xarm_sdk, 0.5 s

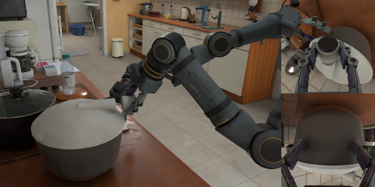R 675 171 954, 23 84 -49, -97 26 0, 98. L 571 219 1051, 52 -27 -81, -41 76 -51, 44. Camera 350 905 1371, 25 -89 -37, -96 -27 2
right.set_servo_cartesian([675.2, 171.0, 953.8, -179.9, 60.8, -105.1])
right.set_gripper_position(783)
left.set_servo_cartesian([570.9, 218.6, 1050.8, -148.0, 16.2, -141.4])
left.set_gripper_position(350)

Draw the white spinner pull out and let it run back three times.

right.set_servo_cartesian([675.5, 172.6, 953.4, -180.1, 60.8, -105.4])
right.set_gripper_position(777)
left.set_servo_cartesian([572.4, 218.5, 1050.5, -147.7, 17.0, -141.9])
left.set_gripper_position(272)
